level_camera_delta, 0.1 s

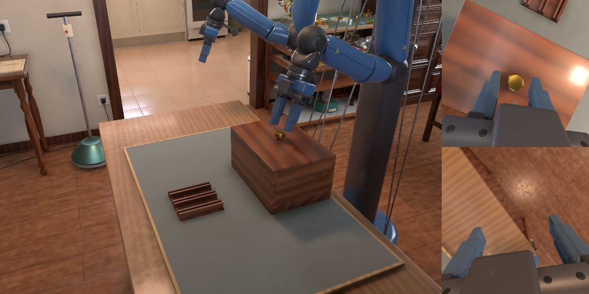R -76 449 1538, -34 94 3, 9 0 100, 94. L 152 458 924, -32 92 -24, -60 0 80, 43. Base. Camera 1436, -1 50 87, 100 2 0

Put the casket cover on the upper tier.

R500500500 L504468480500500500540 B500500500
